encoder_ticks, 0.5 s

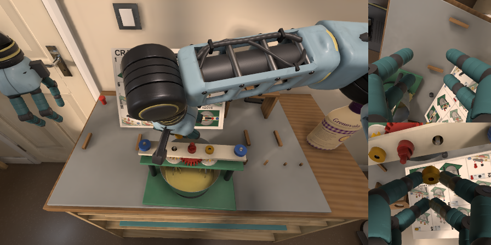R joints 109 12 -89 115 84 -100 27, 389 9 1106, 44 -13 -89, 28 96 0, 15, tips 18 -14 131, 19 18 131, -19 7 128, -19 -5 127. L joints 96 72 -74 110 100 -109 -120, 419 325 1124, 0 0 -100, 94 34 0, 38, tips 19 27 131, 19 -27 131, -19 -27 131, -19 27 131. Torso joints 733. Base. Head 0 50. Camera 130 3 1428, 64 0 -77, 0 -100 0
3283,2189,1040,3361,3009,907,2359,15,18,-14,131,19,18,131,-19,7,128,-19,-5,127,3143,2864,1202,3303,3183,805,688,38,19,27,131,19,-27,131,-19,-27,131,-19,27,131,733,0,0,2048,2050,2617

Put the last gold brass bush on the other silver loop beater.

3281,2150,1045,3349,3015,903,2386,0,19,-5,128,19,2,125,-19,2,126,-19,0,125,3143,2864,1202,3303,3183,806,688,37,19,27,131,19,-27,131,-19,-27,131,-19,27,131,733,0,0,2048,2050,2617
